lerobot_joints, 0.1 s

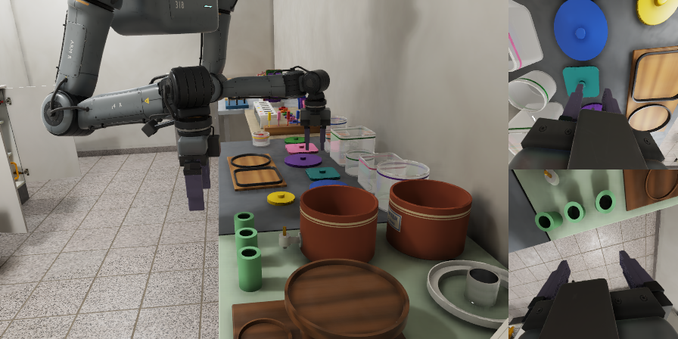R joints -21 16 1 126 46 -111 -64, 290 -350 186, 0 0 -100, 42 -91 0, 94. L joints -14 -5 9 113 -22 -99 -61, 345 252 118, 0 1 -100, -96 -29 0, 38. Torso joints 577. Base. Camera 698 -945 488, -41 85 -34, 91 42 -4
{"right_j1.pos": -20.6, "right_j2.pos": 15.6, "right_j3.pos": 1.2, "right_j4.pos": 126.3, "right_j5.pos": 45.9, "right_j6.pos": -111.5, "right_j7.pos": -64.3, "right_grip.pos": 100, "left_j1.pos": -13.8, "left_j2.pos": -5.3, "left_j3.pos": 8.6, "left_j4.pos": 112.8, "left_j5.pos": -22.4, "left_j6.pos": -99.0, "left_j7.pos": -60.5, "left_grip.pos": 40, "t1.pos": 577.0, "forward.pos": 0.0, "left.pos": 0.0, "turn_left.pos": 0.0}

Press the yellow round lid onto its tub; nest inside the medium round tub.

{"right_j1.pos": -20.6, "right_j2.pos": 15.5, "right_j3.pos": 1.3, "right_j4.pos": 126.3, "right_j5.pos": 45.9, "right_j6.pos": -111.4, "right_j7.pos": -64.3, "right_grip.pos": 100, "left_j1.pos": -15.3, "left_j2.pos": -2.3, "left_j3.pos": -1.1, "left_j4.pos": 111.6, "left_j5.pos": -22.2, "left_j6.pos": -96.7, "left_j7.pos": -53.0, "left_grip.pos": 40, "t1.pos": 577.0, "forward.pos": -0.2, "left.pos": -0.2, "turn_left.pos": 0.0}
